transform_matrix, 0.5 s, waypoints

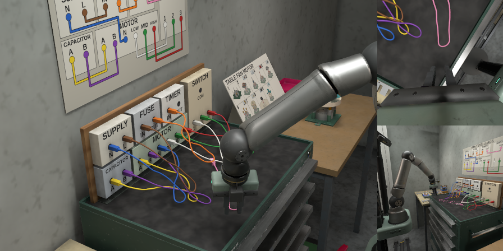R 446 178 1013, 15 -21 -97, -83 -56 0, 22. Camera -6 1069 1732, 49 -76 -43, -85 -53 -3
matrix: 0.545 -0.826 0.147 0.446 -0.798 -0.564 -0.214 0.178 0.259 -0.001 -0.966 1.013; gripper: 0.022

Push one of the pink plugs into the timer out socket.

matrix: 0.581 -0.741 0.336 0.543 -0.643 -0.671 -0.369 0.018 0.499 -0.001 -0.866 1.052
